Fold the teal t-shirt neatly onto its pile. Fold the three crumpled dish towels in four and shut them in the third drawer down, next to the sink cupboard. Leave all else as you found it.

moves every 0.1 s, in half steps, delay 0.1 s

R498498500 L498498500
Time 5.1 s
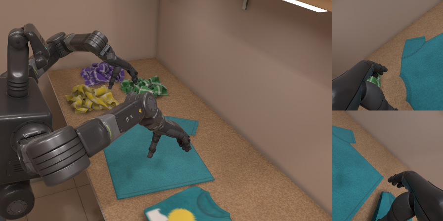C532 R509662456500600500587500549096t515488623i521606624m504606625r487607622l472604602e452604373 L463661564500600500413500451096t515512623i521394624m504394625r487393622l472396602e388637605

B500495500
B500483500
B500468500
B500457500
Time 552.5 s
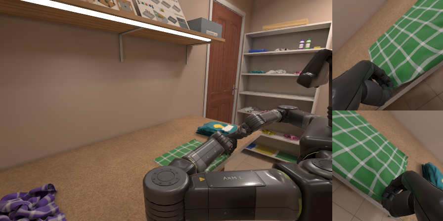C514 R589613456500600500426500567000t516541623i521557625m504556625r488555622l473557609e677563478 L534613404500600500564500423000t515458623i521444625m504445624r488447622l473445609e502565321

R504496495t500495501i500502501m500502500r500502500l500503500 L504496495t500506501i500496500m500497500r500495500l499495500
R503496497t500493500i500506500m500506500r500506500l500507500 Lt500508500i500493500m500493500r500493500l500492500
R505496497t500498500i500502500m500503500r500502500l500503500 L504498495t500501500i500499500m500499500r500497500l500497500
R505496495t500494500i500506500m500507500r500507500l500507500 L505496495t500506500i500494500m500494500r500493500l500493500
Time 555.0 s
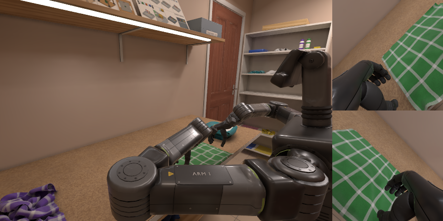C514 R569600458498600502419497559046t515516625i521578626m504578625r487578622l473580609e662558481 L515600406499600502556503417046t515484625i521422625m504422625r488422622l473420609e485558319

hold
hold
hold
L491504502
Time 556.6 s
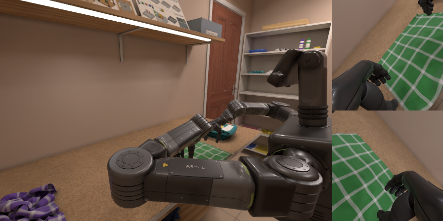C514 R566598467496600501410496543046t515516625i521578626m504578625r487578622l473580609e665559480 L524598413499600502540502408046t515484625i521422625m504422625r488422622l473420609e483557328

R488494536501472502500 L547494532498528499500t500499500m500501500r500501500l500501500e506492545
R485494539501470502500 L554494536499530498500e508492550
R485494539501470502500t500501500r500499500 L555494539501530498500e512498553
R485496537501468502500 L559496540498532499500e513500558
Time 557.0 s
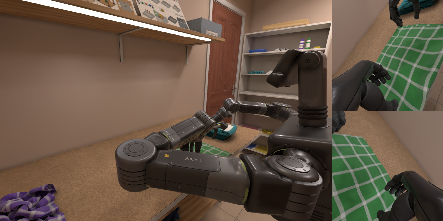C514 R563597475495600501403495526046t515516624i521577626m504577625r487578622l473579609e666559480 L533597419499600500523500403046t515483625i521423625m504423625r488423622l473420609e484556338

R484498535499466502500 L563498543498534499500e517500563
R484500535500464500500 L566500546498534499500e522500567
R482500534502464501500 L566500546498534501500
R483500530501466502500 L566502546498534501500
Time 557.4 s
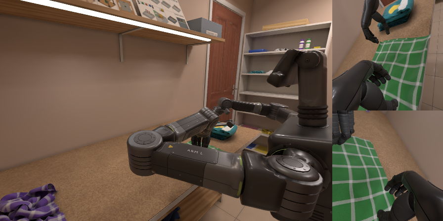C514 R559597485494600499400494497045t515517625i521577626m504577625r488577622l473579609e663560480 L548597430500600498494498400045t515483625i521423625m504423625r488423622l473421609e488556353

R483502529502466501500i500499500 L566504546498534499500i500501500
R484504527502466501500 L564504545498534499500
R485506523500468500500 L562506545498532501500
R488504519500470500500 L559506542498528501500
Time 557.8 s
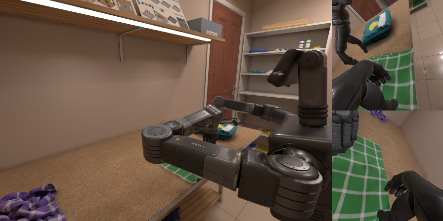C514 R555598491494600498404493472045t515517625i521576626m504577625r488577622l473579609e654563482 L562598441498600496469495405044t515483625i521424625m504423625r488423622l473421609e496557368

R491506516502472501500 L557506539498528499500
R492506512502474501500e462500502 L552506538498526499500e542504549
R495508511500474500500 L550510537500524500500e544504548
R497512510500476500500 L546514536500520500500
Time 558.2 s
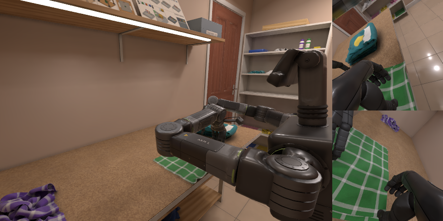C514 R553600496494600497413493452045t515517625i521576626m504577625r488577622l473579609e646564482 L575600450496600493449493414044t515483625i521424625m504423625r488423622l473421609e506558380

R496518507500478500500 L546520534500518500500e547502540
R496522505502480501500 L543522533499516502500e546490536
R499524504502482501500 L535522529499516502500e541498531
R500514500 L522512517
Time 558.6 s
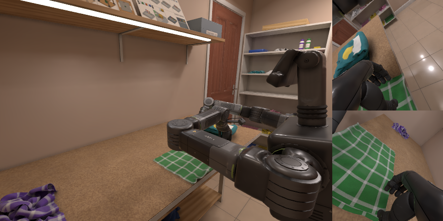C514 R552604498494600495422493437045t515517625i521576626m504577625r488577622l473579609e639566482 L585604459495600493437491423044t515483625i521424625m504423625r488423622l473421609e516558389

L507502504502502499500
hold
hold
R501498498
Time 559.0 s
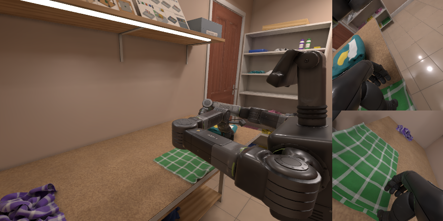C514 R552606498494600495425493434045t515517625i521576626m504577625r488577622l473579609e637567482 L588606461494600493434491425044t515483625i521424625m504423625r488423622l473421609e519559391

hold
L499498496
R501498498
hold
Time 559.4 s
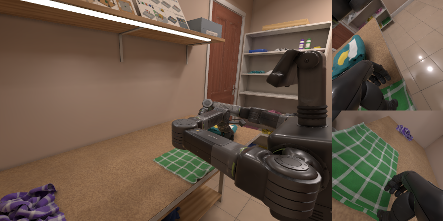C514 R552606499494600495425493434045t515517625i521576626m504577625r488577622l473579609e637567482 L588606461494600494434492425044t515483625i521424625m504423625r488423622l473421609e518559391

hold
R501508498t500501500i500499500r500499500l500499500 L501508498t500499500r500501500l500501500
R502518499t500502500m500498500r500498500l500498500 L502518499501500498500r500502500l500502500
R502526499t500505500i500497500 L504526499502500499500t500495499i500502500m500501500
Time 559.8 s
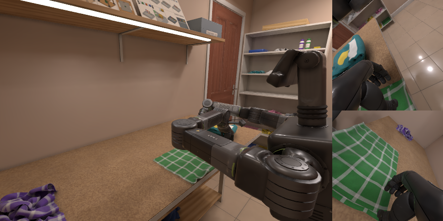C514 R553607499494600495425493434045t515517625i521576626m504577625r488577622l473579609e637567482 L587607461494600494434492425044t515483625i521424625m504423625r488423622l473421609e518559391

R502526499t500502500i500498500m500498500 L504530499503500497500t500498500m500502500
R502524499t500504500i500497500l500499500 L504528499503500497500t500496500i500502500r500501500l500501500
R504522499t500499500i500501500 L503522497502500499500t500501500
R503512497t500499500i500501500 L503510497m500501500
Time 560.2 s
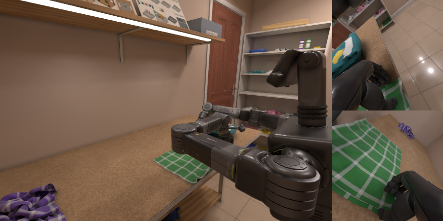C514 R553613499494600495425493434038t515520625i521573626m504575625r488575622l473577609e638570481 L588614461497600495434494425039t515480624i521426625m504425625r488425622l473423609e518564391

R503504497501498498500 L501504496
Li500499500
R501504498t501497500
Rt501500500i500497500m500497500r500497500l500498500 Lt500498500i500502500m500502500r500502500l500502500
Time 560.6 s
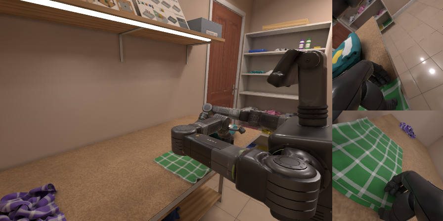C514 R553614499495600496426493434038t514521624i521574626m504575625r488575622l473577609e637570481 L589615461497600496434495425039t515481624i521427625m504426625r488425622l473423609e518565391

Rt501504499i500496499m500498499r500493500l500493500 L499504496t500497500i500501500m500501500
R499504498t501511498i500494498m500498499 L497504495t501492499i500503500m500502500r500504500l500505500
R497502495t502517497i500492498m500497499 L496504493t501487497i500506499m500503499r500505500l500505500
R496502493 Lt501489498i500507499m500504499r500505500l500504500
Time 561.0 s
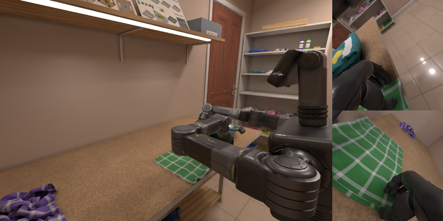C514 R554615499495600496425494434032t515524623i521570625m504572625r488569622l473571609e637571481 L589615462497600496434495425035t515477624i521427625m504427625r488428622l473426609e518565390

Rt501510498i500495500m500496500r500497500l500498500 L494504492t501490498i500509499m500504499l500503500
R497498495t500506499i500496500m500496500r500496500l500496500 Lt500496500m500503500r500503500l500503500
Rt500505499i500496500m500496500r500496500l500496500 L496502493t500495499i500506499m500504500r500503500l500503500
R499498496t500505499i500495499m500496500r500496499l500496500 L496502493t500494499i500506499m500504500r500503500l500504500
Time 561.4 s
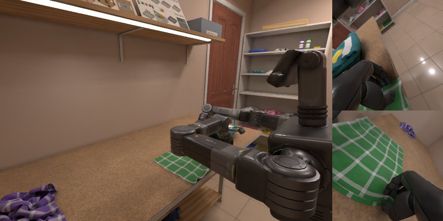C514 R553615499495600495426493434011t516539621i521563624m504568624r488566622l473568609e637571481 L588615461497600496434495425017t516464622i521434624m504432624r488433622l472431609e517565390

R499498496t500505499i500495499m500496500r500496499l500496500 Lt500494498i500506499m500504499r500503500l500504500
R499498496m500496499 L495500495t500495499i500505500m500504500r500503500
R497498495t500505499i500497500r500497500l500497500 L496500493t501495499i500506499m500504500r500503500l500503500
Ri500496500m500497500r500497500l500497500 L496502493r500503500
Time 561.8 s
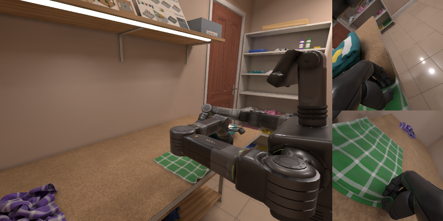C514 R552615498495600495426493434003t517542621i521558623m504563624r488562621l473563609e637571481 L588615460497600496434495425008t516460621i521437624m504436624r488437622l472436609e517565390

R497498495t500505498 L496502493t501495498i500507498m500504499r500503500l500503500
R497498495t500506498i499495499m500497500r500497500l500498500 L495502495t501495498r500503500
R497500495m500497500l500498500 L495502495l500502500
Rt500507498r500498500l500498500 L495502495t501496499m500503499
